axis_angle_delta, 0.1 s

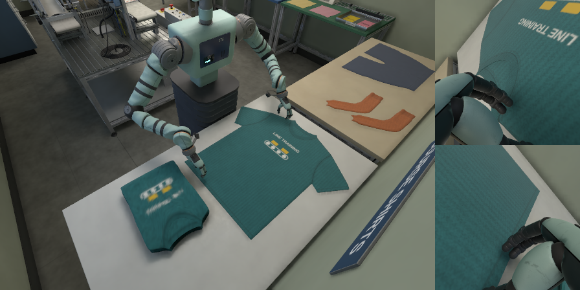R 402 -354 36, 0 0 -100, 100 0 0, 49, tips 13 8 104, 17 70 105, 4 70 105. L 400 272 36, 0 0 -100, -100 0 0, 49, tips 13 -8 104, 17 -71 106, 4 -70 106. Base. Camera 884 -634 928, -48 39 -78, 63 78 0

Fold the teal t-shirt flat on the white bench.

right position: 0.0 0.1 -0.9; gripper: 4.9; thumb: 0.0 0.0 0.0; index: 0.0 0.0 0.0; middle: 0.0 0.0 0.0
left position: 0.0 0.1 -0.9; rotation: -0.32 -0.93 -0.19 0.1; gripper: 4.9; thumb: 0.0 0.1 0.0; index: 0.0 -0.1 0.0; middle: 0.0 0.0 0.0
